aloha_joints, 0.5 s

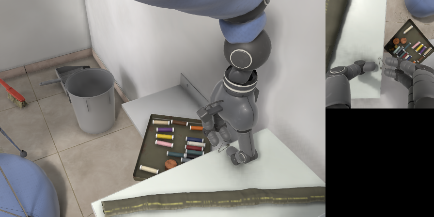R joints -5 117 -18 113 -57 17 37, 517 -694 745, 2 4 -100, 21 98 5, 20, tips 0 -21 158, 15 21 160, -15 21 160. Torso joints 462. Camera 95 -1001 1318, 46 58 -67, 78 -63 0
[-0.084, 2.038, -0.311, 1.974, -0.988, 0.304, 0.646, 0.13, 0.000, -0.021, 0.158, 0.015, 0.021, 0.160, -0.015, 0.021, 0.160, 0.462]

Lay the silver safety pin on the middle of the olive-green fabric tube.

[-0.082, 2.039, -0.327, 1.959, -0.989, 0.307, 0.628, 0.16, 0.000, -0.026, 0.162, 0.015, 0.021, 0.160, -0.015, 0.021, 0.160, 0.462]
